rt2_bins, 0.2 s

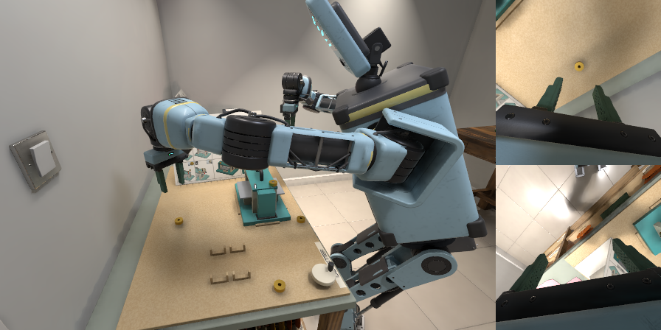R 383 -202 1040, 0 0 -100, 0 100 0, 110. L 634 327 1004, -1 0 -100, 30 95 -1, 52. Base. Camera 188 816 1359, 33 -84 -43, -93 -36 -3

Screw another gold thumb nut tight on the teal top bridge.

0 128 128 128 128 128 128 0 130 130 91 130 128 150 134 128 128 128
